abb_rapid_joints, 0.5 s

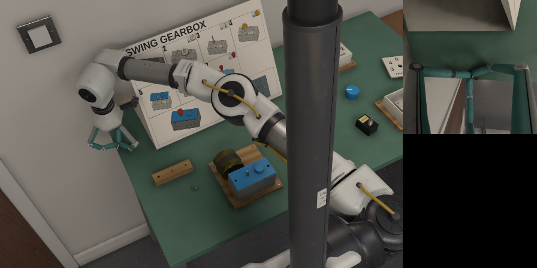R joints 110 -11 -116 35 -65 81 71, 707 147 -20, 6 -3 -100, -87 49 -7, 5, tips 0 -5 167, 10 5 168, -10 5 168. Torso joints 219. Base. Camera -141 218 1055, 57 -22 -79, -44 -89 -7
MoveAbsJ [109.9,-10.5,-116.5,34.5,-65.0,81.2,71.0], vmax, fine, tool0;
g_MoveTo 4.8;
Set_thumb [0.0,-4.7,167.4];
Set_index [9.5,4.9,167.8];
Set_middle [-9.7,5.1,167.7];
Set_torso [218.6];
Set_base [0.0,0.0,0.0];

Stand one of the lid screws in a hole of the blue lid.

MoveAbsJ [109.8,-10.7,-116.5,34.2,-65.0,81.3,70.9], vmax, fine, tool0;
g_MoveTo 1.1;
Set_thumb [0.0,-6.1,166.2];
Set_index [6.7,4.1,167.1];
Set_middle [-7.1,4.3,166.9];
Set_base [-0.1,-0.1,0.0];
